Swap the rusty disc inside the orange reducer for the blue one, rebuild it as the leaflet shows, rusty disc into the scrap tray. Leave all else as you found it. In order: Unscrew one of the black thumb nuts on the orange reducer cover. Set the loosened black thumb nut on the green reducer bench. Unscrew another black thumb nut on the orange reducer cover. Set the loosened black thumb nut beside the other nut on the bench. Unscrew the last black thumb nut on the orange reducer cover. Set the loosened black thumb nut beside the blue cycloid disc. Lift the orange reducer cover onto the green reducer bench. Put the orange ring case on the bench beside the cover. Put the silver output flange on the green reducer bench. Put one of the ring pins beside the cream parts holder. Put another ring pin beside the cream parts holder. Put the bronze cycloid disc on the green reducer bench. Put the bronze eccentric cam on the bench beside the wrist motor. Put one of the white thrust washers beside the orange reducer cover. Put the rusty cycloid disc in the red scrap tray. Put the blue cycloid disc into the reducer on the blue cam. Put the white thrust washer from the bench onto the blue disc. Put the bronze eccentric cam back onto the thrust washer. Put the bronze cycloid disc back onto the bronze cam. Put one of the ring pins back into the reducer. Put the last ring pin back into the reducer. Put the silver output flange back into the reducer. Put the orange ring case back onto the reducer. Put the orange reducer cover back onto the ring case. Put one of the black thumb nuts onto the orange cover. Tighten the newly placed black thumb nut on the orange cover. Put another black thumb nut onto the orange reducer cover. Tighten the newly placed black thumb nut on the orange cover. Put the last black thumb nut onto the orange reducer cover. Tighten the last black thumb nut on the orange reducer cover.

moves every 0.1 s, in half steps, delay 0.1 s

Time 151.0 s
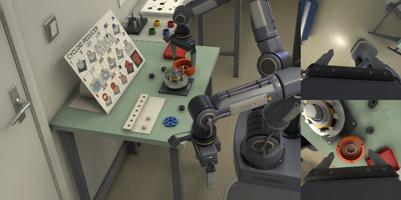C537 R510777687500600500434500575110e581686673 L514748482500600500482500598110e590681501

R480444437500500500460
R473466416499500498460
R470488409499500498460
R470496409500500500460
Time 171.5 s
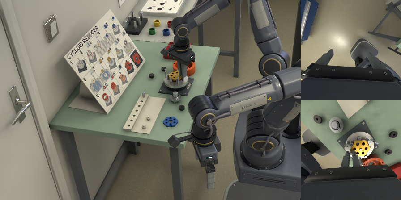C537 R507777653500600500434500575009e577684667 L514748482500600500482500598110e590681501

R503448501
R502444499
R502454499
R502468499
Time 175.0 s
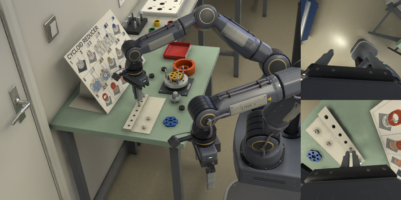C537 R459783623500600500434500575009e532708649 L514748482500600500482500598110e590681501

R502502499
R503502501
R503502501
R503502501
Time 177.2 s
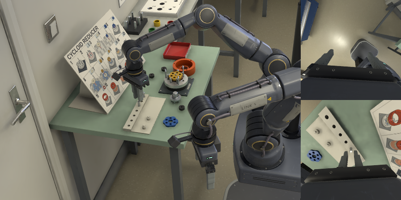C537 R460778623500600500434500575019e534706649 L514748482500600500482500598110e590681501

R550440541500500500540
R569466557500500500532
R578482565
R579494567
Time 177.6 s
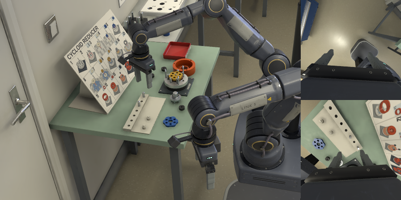C537 R473767634500600500434500575059e547696658 L514748482500600500482500598110e590681501

R582498570
R584498569
R583498567
R575506564
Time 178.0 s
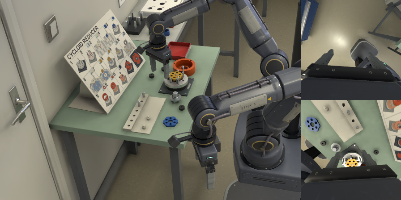C537 R490767649500600500434500575069e564688665 L514748482500600500482500598110e590681501

R566520556
R546530538
R523532517
R506524504
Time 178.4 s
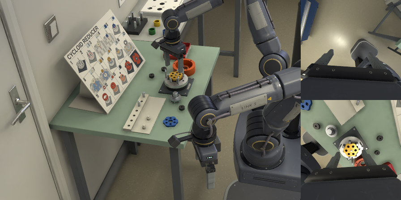C537 R500772657500600500434500575069e572686668 L514748482500600500482500598110e590681501

R502512499
R502502499
hold
hold
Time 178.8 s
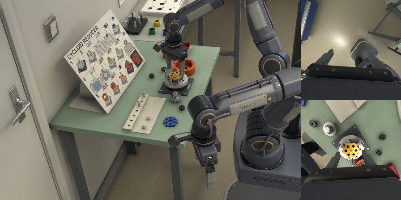C537 R500775657500600500434500575069e572686668 L514748482500600500482500598110e590681501

hold
R500512500
R500526500
R502530499
R502524499
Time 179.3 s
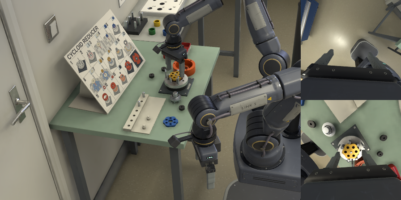C537 R500778657500600500434500575069e570687669 L514748482500600500482500598110e590681501

R502514499
hold
hold
R503498501500500500460
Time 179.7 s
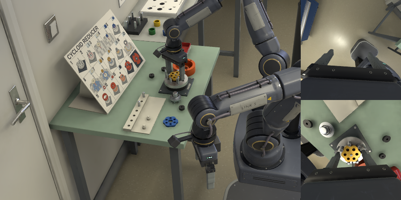C537 R500781657500600500434500575069e569688669 L514748482500600500482500598110e590681501

R503498501500500500460
R502498499500500500460
R502498499500500500460
R502498499500500500490
R502498499498500501490
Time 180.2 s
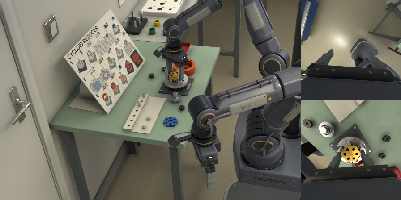C537 R500781657501600500434500575060e569688669 L514748482500600500482500598110e590681501

R502496499498500501490
R500490500
R500478500
R503464501
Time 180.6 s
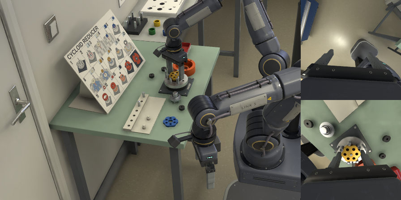C537 R500779657500600499434501575060e570687669 L514748482500600500482500598110e590681501

R503456501
R502460499
R502468499
R502482499
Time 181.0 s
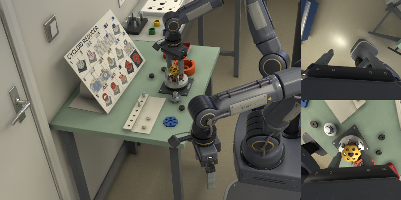C537 R500771657500600499434501575060e573686668 L514748482500600500482500598110e590681501

hold
hold
hold
R490486502
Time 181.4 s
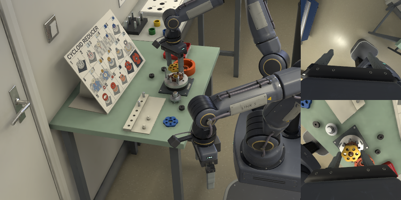C537 R500770657500600499434501575060e573686668 L514748482500600500482500598110e590681501

R471474502e481510505
R439480504
R413492507503500501500
R400502508
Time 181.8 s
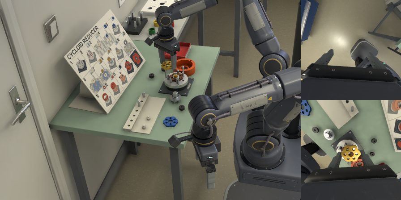C537 R485767658500600500434500575060e563690668 L514748482500600500482500598110e590681501

R400512508
R424540507
R446566505
R472580504
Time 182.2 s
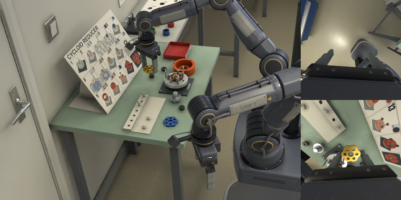C537 R469777660500600500434500575060e547701667 L514748482500600500482500598110e590681501

R488584502
R500572500
R503560501
R503540501
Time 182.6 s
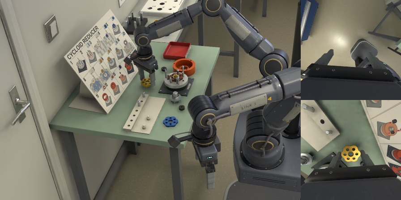C537 R468792660500600501434500575060e542707668 L514748482500600500482500598110e590681501

R502524499
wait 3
R503500501500500500510
R503500501500500500509
hold
hold
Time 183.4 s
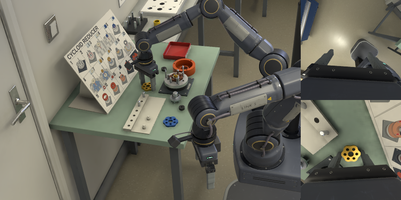C537 R469794660500600500434500575060e541708668 L514748482500600500482500598110e590681501

hold
hold
R502486499
R502468499
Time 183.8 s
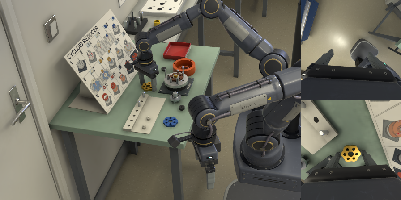C537 R469795660500600500434500575069e542708668 L514748482500600500482500598110e590681501

R502444499
R502428499
R506416500500500500460
R515414501500500500460e526474501
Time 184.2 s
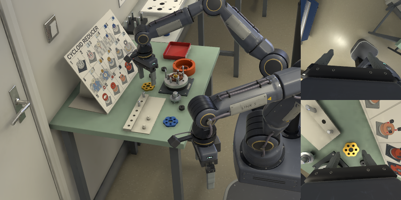C537 R469782660500600500434500575069e545703667 L514748482500600500482500598110e590681501

R537426497500500500460e543464505
R567446496
R592468493
R602486494500500500469
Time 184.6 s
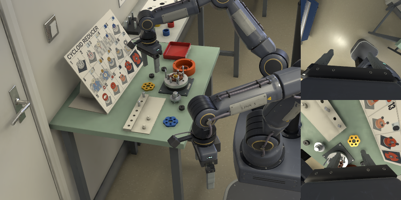C537 R479768659499600501434499575051e558693668 L514748482500600500482500598110e590681501

R598504493
R587520493
R558530495
R527532498
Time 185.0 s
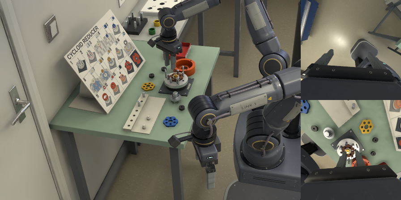C537 R498770657499600501434499575027e572686668 L514748482500600500482500598110e590681501

R506526500
hold
hold
hold
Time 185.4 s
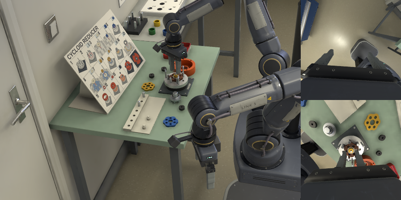C537 R500774657500600501434499575027e572686669 L514748482500600500482500598110e590681501

hold
R502512499
R502526499498500501500
R503530501
